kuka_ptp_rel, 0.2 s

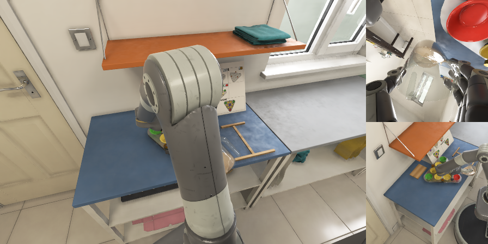R joints 0 17 -3 123 -77 110 0, 324 -196 883, -60 -64 -47, 80 -48 -37, 106, tips 0 -64 176, 30 60 178, 0 65 178, -30 58 178. Torso joints 543. Base. Head -31 42. Camera 12 113 1419, 63 -38 -67, -52 -86 0

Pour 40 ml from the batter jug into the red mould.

PTP_REL {A1 -0.04, A2 0.26, A3 -0.09, A4 -0.10, A5 -0.22, A6 0.36, A7 -0.43}
GRIP(91.5)
